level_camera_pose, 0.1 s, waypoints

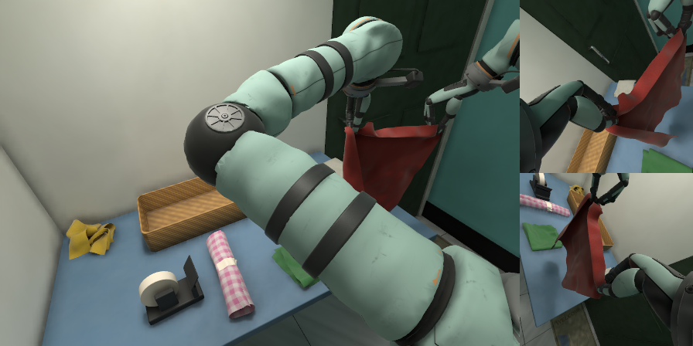R 379 299 573, 0 100 -5, -82 3 57, 0, tips 12 36 105, 17 43 106, 3 37 104. L 185 264 550, 0 100 0, -13 0 -99, 0, tips 12 -28 104, 18 -39 104, 4 -41 105. Base. Camera 1370, -5 56 83, 100 8 0
R595575393500600495418503557000t500500500i500500500m500500500 L546566387500600500487500401000t500500500i500500500m500500500 B500500500

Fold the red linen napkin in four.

R602572390510599512420500560000t503522490i499483492m501494497 L553575383501600500494500400000t503479491i498512494m500505497 B500499500
